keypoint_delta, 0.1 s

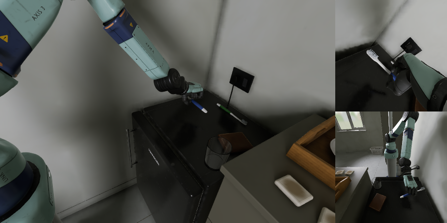R 141 445 699, 29 94 17, 68 -32 66, 2, tips 18 34 107, 18 57 108, 6 44 67, -10 42 59, -22 40 54. Camera 512, 3 59 81, 100 -6 0

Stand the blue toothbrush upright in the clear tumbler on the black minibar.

R501484464509491532505491521t500502499i500497499m500500500r500500501l500500501
